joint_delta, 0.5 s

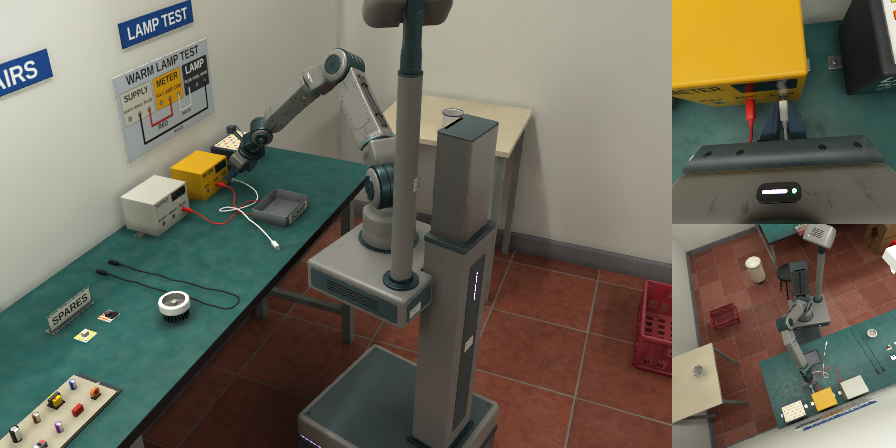R joints 34 51 38 98 112 -12 35, 716 -41 40, 57 15 -81, 23 -97 -2, 11. Torso joints 476. Base. Camera -768 1280 1008, 53 -68 -51, -79 -61 -1

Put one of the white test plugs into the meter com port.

R497524518465507479480489 B500500500
